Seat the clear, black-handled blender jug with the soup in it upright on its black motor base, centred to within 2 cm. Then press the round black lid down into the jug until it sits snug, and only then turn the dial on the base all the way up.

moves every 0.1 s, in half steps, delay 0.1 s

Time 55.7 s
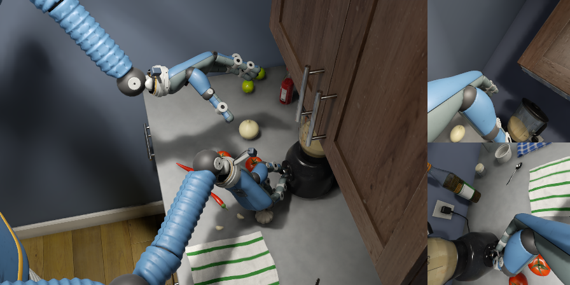C552 R552841487556540572529572437005t525553697i529597699m511572601r481569590e450793367 L521778517585538464456513411154t526517696i537333698m507332700r478332694e372689537

hold
hold
hold
hold
Ri501490497
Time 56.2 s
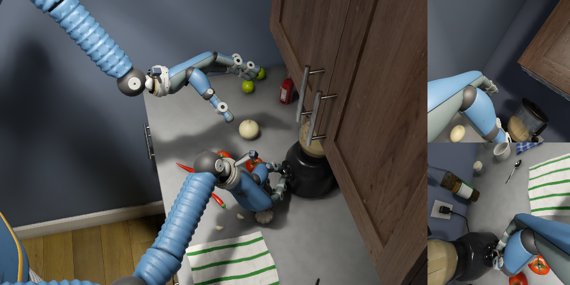C552 R552841487556539573529573438005t525553697i529597699m511572601r481569590e450793367 L521778517585538464456513411154t526517696i537333699m507332700r478332694e372689537

Rt503505499i501496499
Rt500499500i500501500
Rt500498500i500502500
Rt500497500i499503500
Rt502496500i500503500
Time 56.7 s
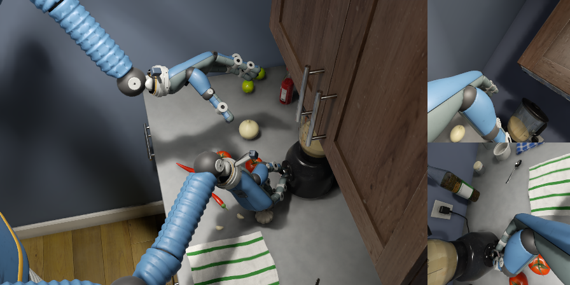C552 R553841487556539573529573438007t523552696i529599699m511572601r481569590e450793367 L521778517585538464456513411154t526517696i537333699m507332700r478332694e372689537

Rt503490501i499509500m500500503r500498505
Rt504489501m500498511r501496510
Rt504489501i499507500m500499508r501497512
Rt501496501i499503501m500496508r501498510
Rt500500501m500500508r500500507
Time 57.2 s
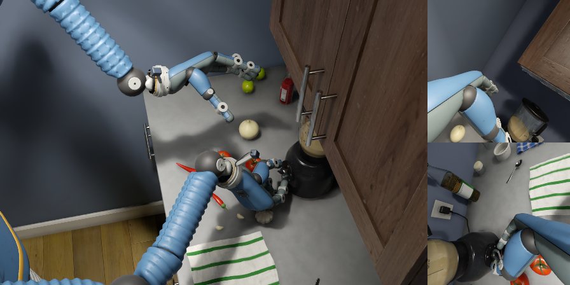C552 R553841487557539572529573438025t527538698i528609699m511570610r482565601e450793367 L521778518585538464456513411154t526517696i537333699m507332700r478332694e372689537

Rt499502500m500500508r500500504
Rm499502506
Rr500500501
Rm500501502
R496494497496500497500
